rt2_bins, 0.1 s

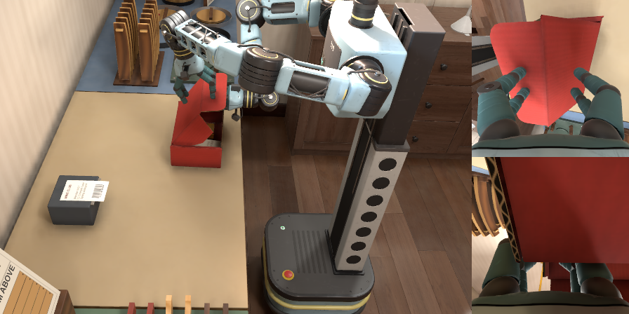R 489 -96 938, 100 -4 -1, 4 100 -1, 0, tips 18 -13 129, 19 0 129, -19 1 127, -19 -12 130. L 498 29 1031, -27 1 -96, 96 -5 -27, 70, tips 19 42 131, 19 -44 131, -19 -43 131, -19 43 132. Base. Camera 444 1194 1803, -5 -75 -66, -100 1 5

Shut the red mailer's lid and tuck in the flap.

0 128 128 128 128 128 128 255 128 128 128 128 128 128 128 128 128 128 128 128 127 128 126 128 130 128 204 128 120 126 128 139 123 128 140 123 128 116 123 128 128 128
